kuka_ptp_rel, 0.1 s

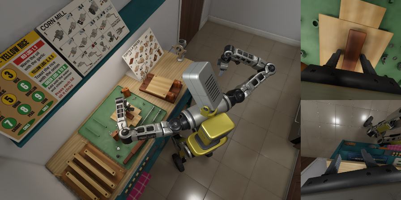R joints 116 81 -90 125 -72 108 -4, 309 -330 217, 0 0 -100, -77 63 0, 63. L joints 98 79 -109 92 -89 79 -136, 408 467 42, 0 0 -100, -52 86 0, 60. Torso joints 397. Base. Camera -257 428 1279, 48 -14 -87, -42 -90 -9

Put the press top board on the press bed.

L: GRIP(19.6)
